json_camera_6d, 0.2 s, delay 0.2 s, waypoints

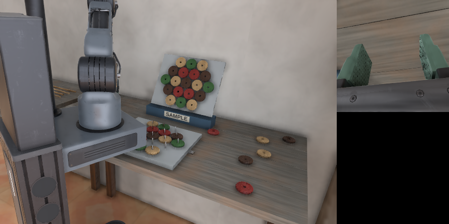R -305 -69 1297, -5 93 38, -89 -21 41, 68. Base. Camera 524, 6 -93 -37
{"arm": {"position": [-0.305, -0.069, 1.297], "rotation": [-0.458, 0.313, -0.832, -0.887, -0.213, 0.409], "gripper": 0.068}, "base": [0.000, 0.000, 0.000]}

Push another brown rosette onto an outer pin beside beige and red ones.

{"arm": {"position": [-0.389, -0.091, 1.345], "rotation": [-0.458, 0.310, -0.833, -0.887, -0.214, 0.408], "gripper": 0.068}, "base": [0.000, 0.000, 0.000]}
